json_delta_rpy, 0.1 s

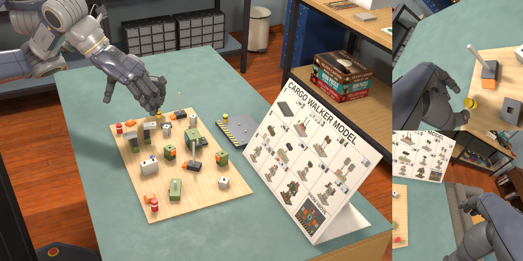R 484 -61 411, 0 0 -100, 100 0 0, 96, tips 15 -12 123, 21 106 124, 4 106 125, -13 107 122, -28 104 102. L 349 461 59, 0 -1 -100, -25 -97 1, 19, tips 15 -23 124, 15 -71 125, 6 -44 74, -10 -40 66, -21 -39 60. Base. Camera 828 -809 914, -20 78 -59, 97 25 -1

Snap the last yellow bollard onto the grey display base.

{"left": {"position": {"x": -0.4, "y": -0.1, "z": -0.3}}}
